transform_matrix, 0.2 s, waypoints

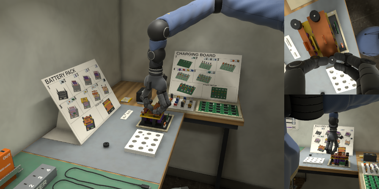R 677 -294 887, 1 -1 -100, -91 42 -2, 12, tips 0 -18 159, 15 15 160, -15 17 161. Base. Camera 459 615 1320, 27 -90 -35, -96 -30 1
matrix: -0.424 -0.905 0.010 0.677 -0.905 0.424 -0.015 -0.294 0.009 -0.015 -1.000 0.887; gripper: 0.012; thumb: 0.000 -0.018 0.159; index: 0.015 0.015 0.160; middle: -0.015 0.017 0.161
base: 0.000 0.000 0.000

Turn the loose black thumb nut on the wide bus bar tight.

matrix: -0.762 -0.648 0.008 0.677 -0.648 0.761 -0.011 -0.294 0.001 -0.014 -1.000 0.886; gripper: 0.000; thumb: 0.000 -0.014 0.157; index: 0.015 0.011 0.158; middle: -0.015 0.011 0.158
base: 0.000 0.000 0.001
